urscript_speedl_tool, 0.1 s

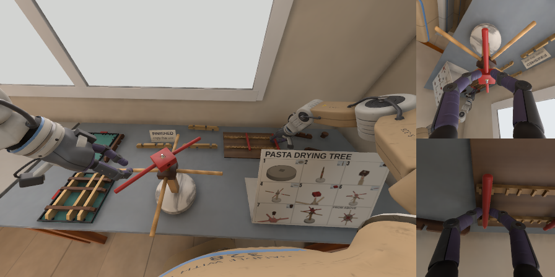R 390 581 546, 2 93 37, -100 0 4, 10, tips 0 -13 147, 0 13 147. L -207 296 192, 30 91 28, -68 0 74, 15, tips 0 17 145, 0 -15 145. Base. Camera 612, 0 72 70, 100 0 0

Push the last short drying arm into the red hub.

speedl(in_tool([0.000, 0.000, 0.000, 0.00, 0.00, 0.00]), a=5) # right
rq_move(255) # right
set_thumb([0.000, 0.055, -0.030]) # right
set_index([0.000, -0.059, -0.037]) # right
speedl(in_tool([0.000, 0.000, 0.000, 0.00, 0.00, 0.00]), a=5) # left
rq_move(215) # left
set_thumb([0.000, 0.000, 0.000]) # left
set_index([0.000, 0.000, 0.000]) # left
set_base([0.000, 0.000, 0.00])
